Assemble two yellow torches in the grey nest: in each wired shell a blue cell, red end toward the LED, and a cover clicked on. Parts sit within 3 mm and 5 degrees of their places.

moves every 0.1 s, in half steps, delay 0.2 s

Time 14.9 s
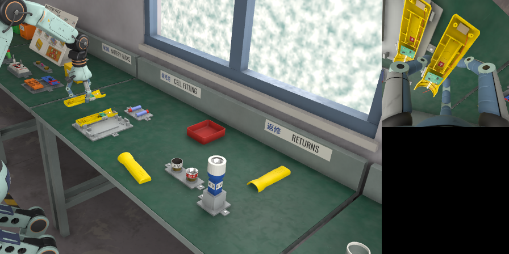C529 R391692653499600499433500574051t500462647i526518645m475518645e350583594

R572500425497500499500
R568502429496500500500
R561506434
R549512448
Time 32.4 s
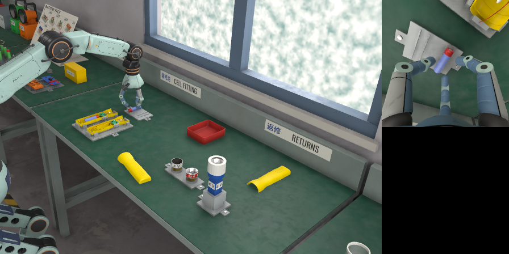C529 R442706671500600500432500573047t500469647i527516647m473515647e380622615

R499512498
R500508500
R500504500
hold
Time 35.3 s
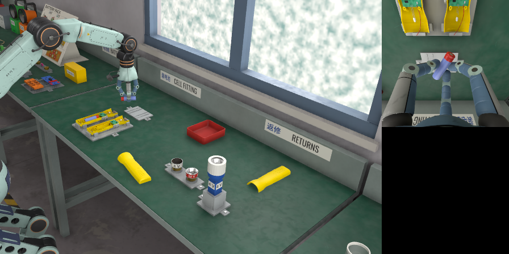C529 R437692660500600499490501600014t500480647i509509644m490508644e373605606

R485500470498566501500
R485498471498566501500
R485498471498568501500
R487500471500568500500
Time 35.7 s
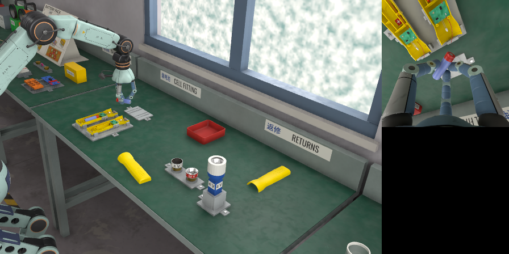C529 R433692653499600499540501592014t500480647i509508644m491508644e370599602

R485500471500566500500
R485500471498566501500
R487498471498566501500
R487500471498566501500
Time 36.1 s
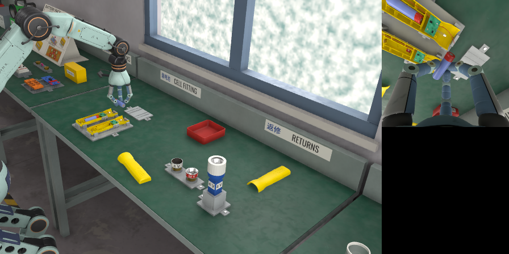C529 R430691646499600499580501559014t500480647i509508644m491508644e367595598

R485498471500566500500
R485500471500566500500
R485500470498566501500
R484500468498566501500
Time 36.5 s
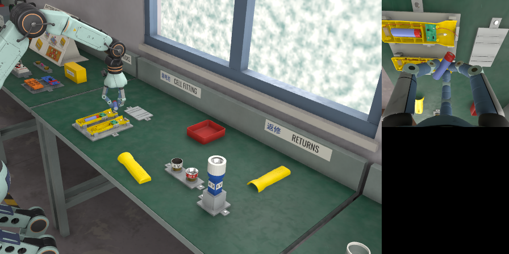C529 R427691640499600499599501513014t500480647i509508644m491508644e364591594

R482498464497568499500
R482500462497568499500
R480502459498566501500
R478506455498564501500
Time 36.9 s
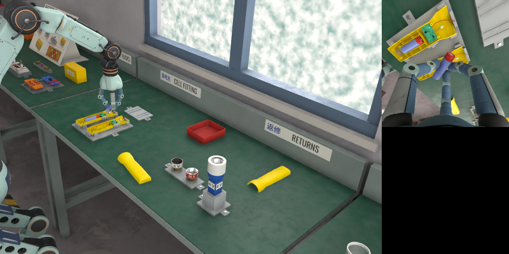C529 R423691633499600499593501462014t500480647i509508644m491508644e361587590

R478510453499548498500
R478518455500528500500
R485524470
R493528483498502501500
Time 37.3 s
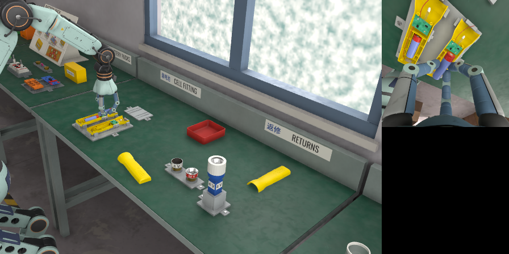C529 R419693623499600499570500428014t500480647i509508644m491508644e357583586

R497524493
R497516499
R500510500
R500506500
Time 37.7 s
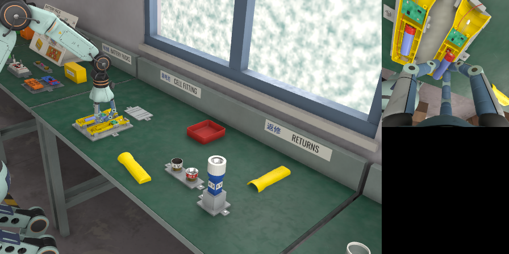C529 R417699619498600498568500426014t500480647i509508644m491508644e359584586

hold
R500500500
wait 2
R502508499502500499500
R503516497503500497500
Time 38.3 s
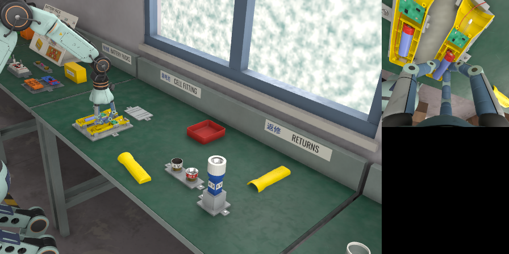C529 R417700619498600498568500426014t500480647i509508644m491508644e359585586

R501518497
R500514500
R500510500
R500506500
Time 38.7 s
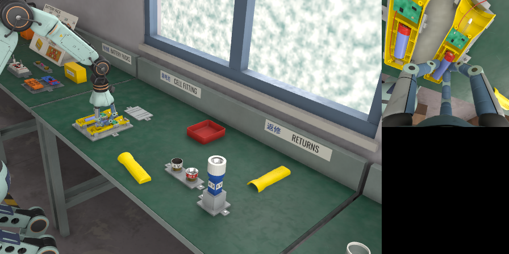C529 R417703619499600499568500426014t500480647i509508644m491508644e360585586

hold
hold
Ri496495497
R500498500t500506497i500497498m501497498
Rt500499499i507501501m493501501
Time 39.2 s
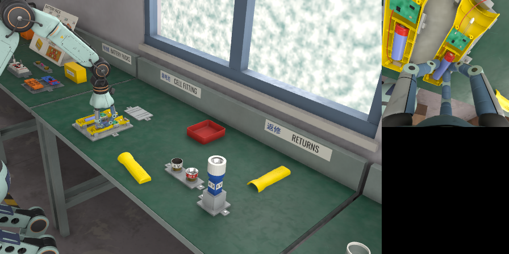C529 R417704619499600499568500426014t500480647i509509644m491508644e360586587

R500494500t500495500i512504503m488504503
R498480501t500495500i513504503m487504503
R497466503t500496500i510504502m490504502
R488472514502498499500i504502501m496502501
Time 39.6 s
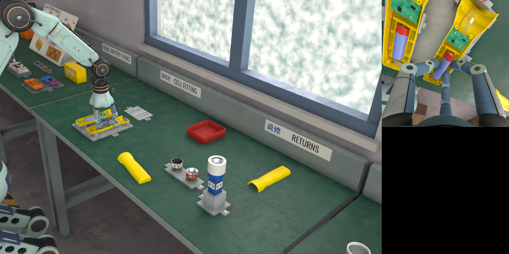C529 R417702619499600499568500426030t500475646i519511646m481511646e359585586

R479488522m499500500
R485496515i499500500
hold
R500500500t500501500m501500500
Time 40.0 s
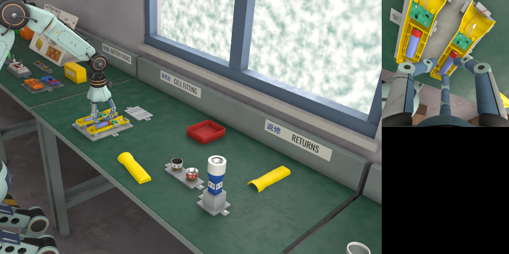C529 R414698622500600500568500427037t500473646i523513647m477513647e356583586

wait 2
R500506500
R500512500
R500512500
R500512500
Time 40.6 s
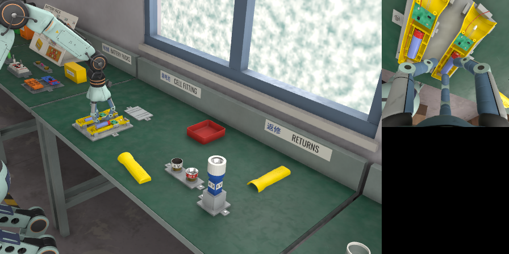C529 R414699622500600500568500427036t500474646i523513647m478513647e357583586

R500512500
R500512500
R500510500i501500500
R499508498
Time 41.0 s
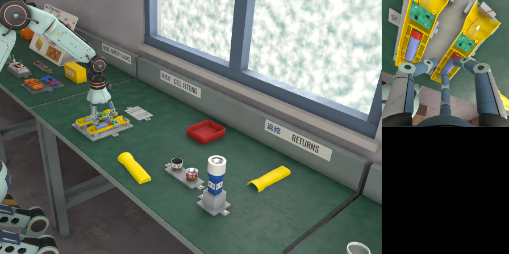C529 R414701622500600500568500427035t500474646i522513647m478513646e358584587

Rm499500500
R500504500
hold
R498504501500500500500m499501501
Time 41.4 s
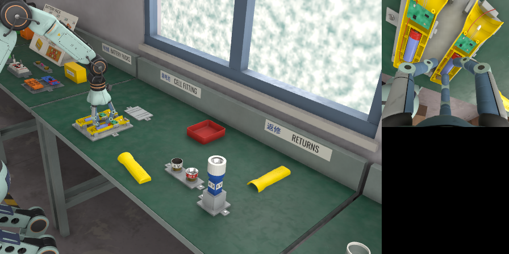C529 R414702622500600500568500427035t500474646i522513646m478513646e358584587

hold
hold
R500478500i501500501m498501501
R500452500
R500440500m499500500
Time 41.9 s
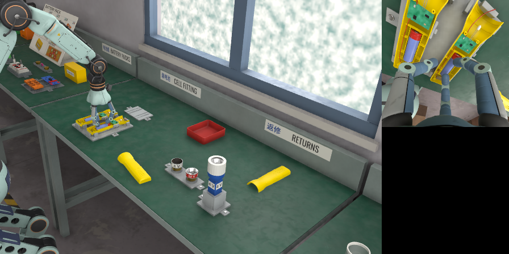C529 R414701622500600500568500427036t500474646i523513647m477513647e357584586

R500444500i499500500m500499500
R502466499m501499500
R500490500
hold
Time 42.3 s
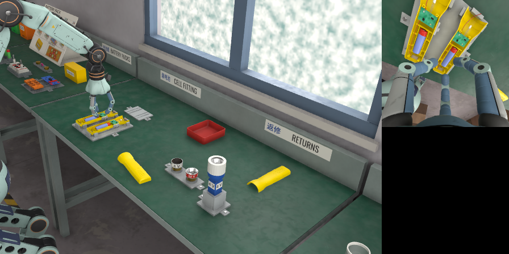C529 R414690622500600500568500427036t500474646i523513647m477513647e352580583

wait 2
B501499500
B502496500
R502500499 B503493500
B505490500
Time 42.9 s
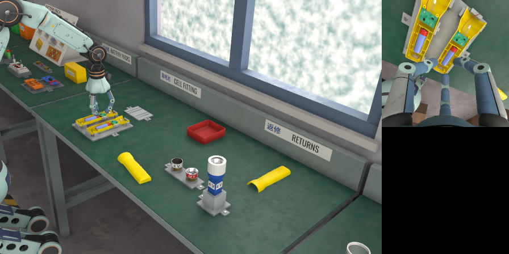C529 R415690622500600500568500427036t500474646i523513647m478513647e353580583

B506487500
B508485500
B509482500
B510480499
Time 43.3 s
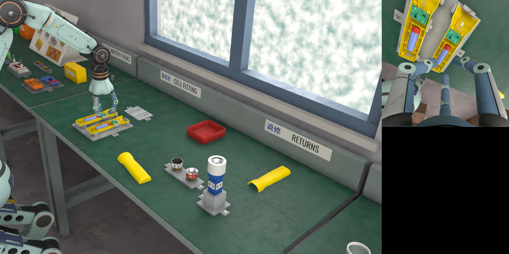C529 R420689618500600500568500427036t500474646i523513647m478513647e358580580

B511478499
B512475500
B513473500
B515471500
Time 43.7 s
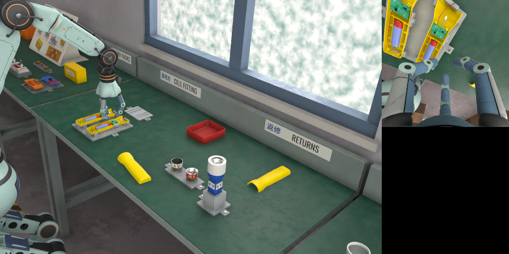C529 R429689612500600500568500427036t500474646i523513647m478513647e367580573

B516469499
B516467499
B516466500
B517465500
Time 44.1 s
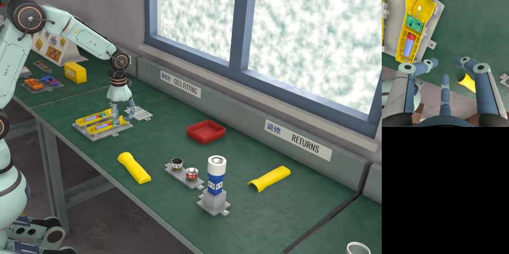C529 R441690603500600500568500427036t500474646i523513647m478513647e380580565

B518463500
B519463499
B519462499
B519461499
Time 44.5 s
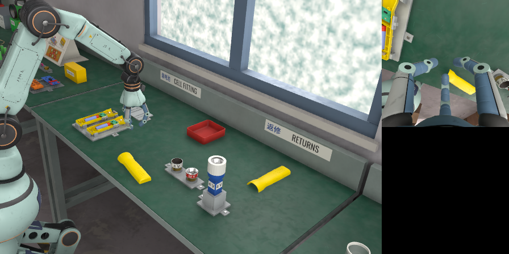C529 R456689593500600500568500427036t500474646i523513647m478513647e394580554

B519461500
B519461500
B520461500
B519462499
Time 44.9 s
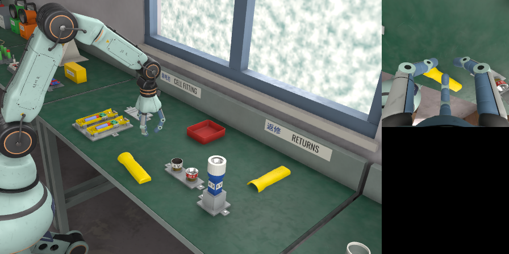C529 R472689582500600500568500427036t500474646i523513647m478513647e410580543

B519462499
B519462500
B518463500
B517465499
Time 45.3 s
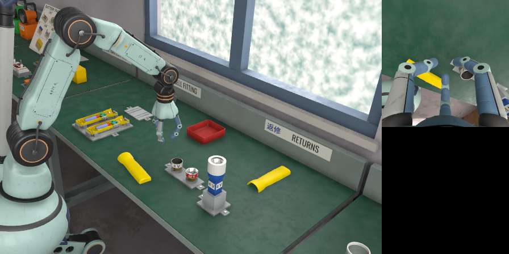C529 R488689571500600500568500427036t500474646i523513647m478513647e426580533

B517466499
B516467500
B516469500
B515471500
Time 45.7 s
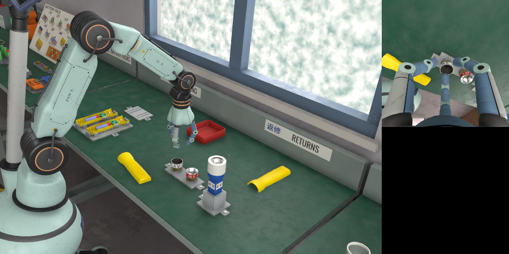C529 R502690561500600500568500426036t500474646i523513647m478513647e440580523

B513473499
B512475499
B511477500
B510479500
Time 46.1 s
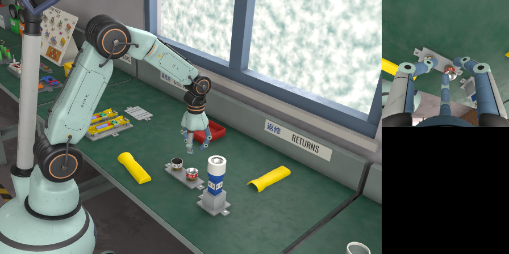C529 R513689553500600500568500426036t500474646i523513647m478513647e451580515

B509482500
B508485500
B507488500
B505490500
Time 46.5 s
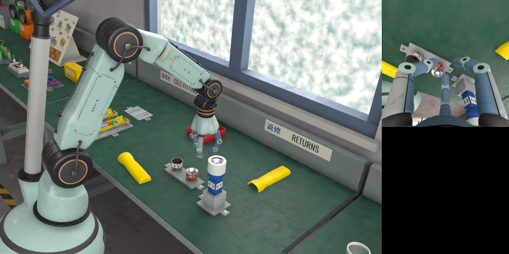C529 R521690548500600500568500426036t500474646i523513647m478513647e459580510

B503492500
B502495500
hold
hold
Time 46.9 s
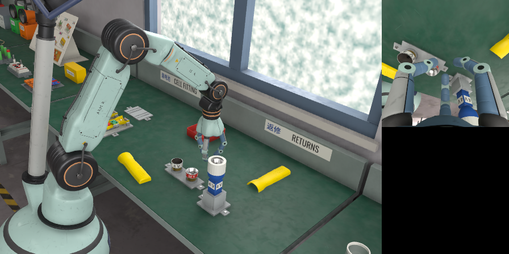C529 R524689545500600500568500426036t500474646i523513647m478513647e462580507

hold
hold
hold
R523502499t500494501i505503500m495503500
R549502498t500482501i515509500m485509500
